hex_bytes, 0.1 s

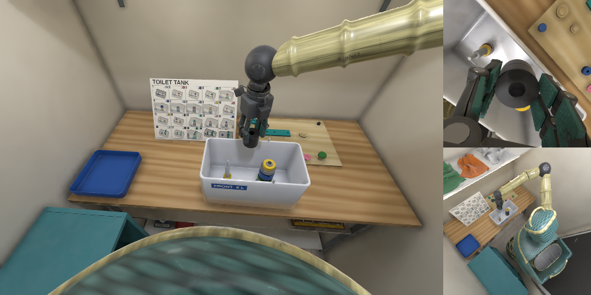R 103 436 448, 1 100 0, 91 -1 41, 51. Base. Camera 702, 0 75 66, 100 0 0

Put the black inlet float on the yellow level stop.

7D96DC80F800800800A29800800800
